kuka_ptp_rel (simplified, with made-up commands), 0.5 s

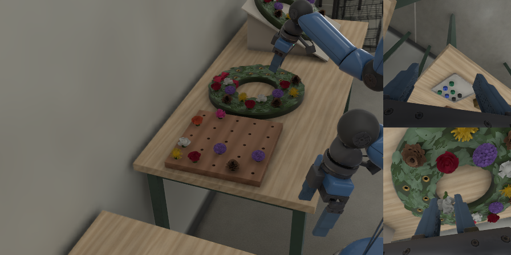R joints 56 10 107 7 -97 -18, 364 -592 847, 28 -20 -94, 59 81 0, 27. L joints -14 1 127 -4 -110 12, 454 137 887, 30 0 -95, 0 100 0, 94. Torso joints 636. Base. Camera 716 800 1618, -2 -81 -58, -99 8 -7

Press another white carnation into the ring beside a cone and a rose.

R: PTP_REL {A1 4.77, A2 0.56, A3 -3.05, A4 1.21, A5 2.00, A6 -3.08}
R: GRIP(24.7)
